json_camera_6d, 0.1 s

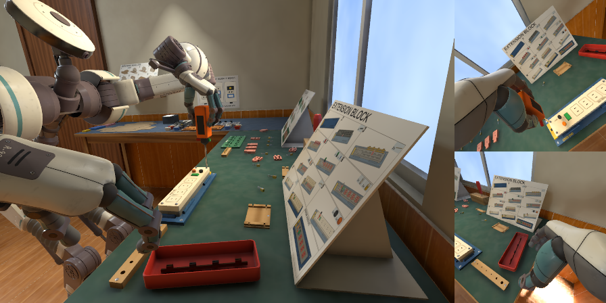R -156 105 301, 5 75 66, 100 -6 0, 80, tips 21 8 153, 30 108 155, 6 108 155. L -82 -103 787, 4 95 30, -94 -7 33, 36, tips 20 -28 153, 31 -84 154, 6 -85 154. Base. Camera 329, -6 -96 -28
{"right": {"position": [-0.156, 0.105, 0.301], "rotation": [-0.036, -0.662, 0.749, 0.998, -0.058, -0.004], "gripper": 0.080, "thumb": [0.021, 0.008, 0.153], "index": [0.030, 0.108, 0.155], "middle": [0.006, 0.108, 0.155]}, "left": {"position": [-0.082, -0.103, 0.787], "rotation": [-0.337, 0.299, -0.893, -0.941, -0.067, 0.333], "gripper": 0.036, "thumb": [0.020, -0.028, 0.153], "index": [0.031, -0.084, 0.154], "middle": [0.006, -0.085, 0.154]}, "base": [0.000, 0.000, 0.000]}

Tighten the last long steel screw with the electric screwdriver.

{"right": {"position": [-0.157, 0.106, 0.301], "rotation": [-0.035, -0.662, 0.749, 0.998, -0.058, -0.004], "gripper": 0.080, "thumb": [0.022, 0.008, 0.153], "index": [0.030, 0.108, 0.155], "middle": [0.006, 0.108, 0.155]}, "left": {"position": [-0.083, -0.106, 0.785], "rotation": [-0.346, 0.299, -0.889, -0.937, -0.071, 0.341], "gripper": 0.021, "thumb": [0.025, -0.060, 0.144], "index": [0.030, -0.067, 0.150], "middle": [0.007, -0.075, 0.150]}, "base": [0.000, 0.000, 0.000]}
